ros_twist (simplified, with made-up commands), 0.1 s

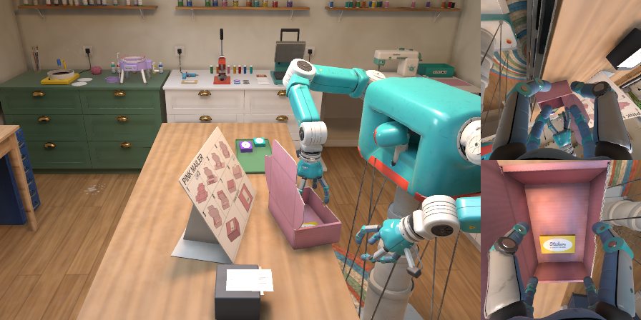R 408 8 125, 0 -1 -100, -68 73 -1, 119, tips 0 -66 123, 66 0 123, 0 66 123, -66 0 123. L 385 332 148, 32 -56 -76, 73 66 -17, 44, tips 0 29 123, 29 0 123, 0 -29 123, -29 0 123. Base. Camera 907 1010 773, -24 -87 -43, -97 26 1

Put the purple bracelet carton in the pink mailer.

right_twist: {linear: {x: -0.017, y: -0.251, z: 0.031}, angular: {x: 0.00, y: 0.02, z: -0.34}}
right_gripper: {position: 0.119}
right_thumb: {thumb_x: 0.000, thumb_y: 0.000, thumb_z: 0.000}
right_index: {index_x: 0.000, index_y: 0.000, index_z: 0.000}
right_middle: {middle_x: 0.000, middle_y: 0.000, middle_z: 0.000}
right_ring: {ring_x: 0.000, ring_y: 0.000, ring_z: 0.000}
left_twist: {linear: {x: 0.000, y: 0.000, z: 0.000}, angular: {x: 0.00, y: 0.00, z: 0.00}}
left_gripper: {position: 0.044}
left_thumb: {thumb_x: 0.000, thumb_y: 0.000, thumb_z: 0.000}
left_index: {index_x: 0.000, index_y: 0.000, index_z: 0.000}
left_middle: {middle_x: 0.000, middle_y: 0.000, middle_z: 0.000}
left_ring: {ring_x: 0.000, ring_y: 0.000, ring_z: 0.000}
cmd_vel: {linear: {x: 0.000, y: 0.000}, angular: {z: 0.00}}
